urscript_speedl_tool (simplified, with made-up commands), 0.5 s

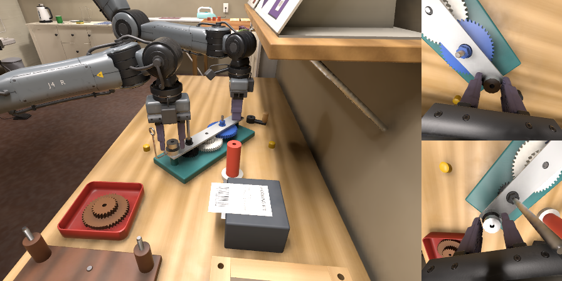R -97 322 487, 0 100 0, 98 0 18, 37. L 82 335 682, -1 100 -1, 3 1 100, 37. Base. Camera 409, 0 54 84, 100 0 0

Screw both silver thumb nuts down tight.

right: speedl(in_tool([0.001, 0.000, 0.000, 0.00, 0.00, 0.56]), a=5)
right: rq_move(201)
left: speedl(in_tool([-0.001, 0.001, 0.000, 0.00, 0.00, 0.65]), a=5)
left: rq_move(201)
set_base([0.000, 0.000, 0.000])
